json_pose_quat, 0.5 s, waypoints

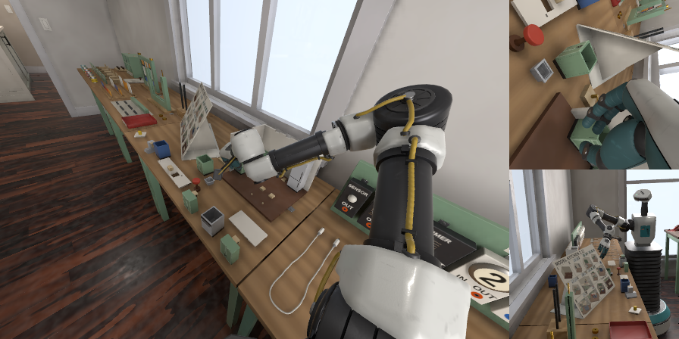R 526 -411 118, 8 -48 -88, 100 7 5, 15, tips 15 32 124, 24 61 126, 6 61 125, -10 40 66, -22 40 59. Base. Head -45 30. Camera 146 -68 503, 51 -61 -60, -70 -71 13
{"arm": {"position": [0.526, -0.411, 0.118], "rotation": [0.199, 0.665, 0.704, -0.151], "gripper": 0.015, "thumb": [0.015, 0.032, 0.124], "index": [0.024, 0.061, 0.126], "middle": [0.006, 0.061, 0.125], "ring": [-0.010, 0.040, 0.066], "little": [-0.022, 0.040, 0.059]}, "base": [0.000, 0.000, 0.000], "head": [-0.787, 0.523]}

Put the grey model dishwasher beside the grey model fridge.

{"arm": {"position": [0.520, -0.398, 0.119], "rotation": [0.204, 0.659, 0.705, -0.164], "gripper": 0.014, "middle": [0.006, 0.062, 0.125], "little": [-0.022, 0.039, 0.060]}}
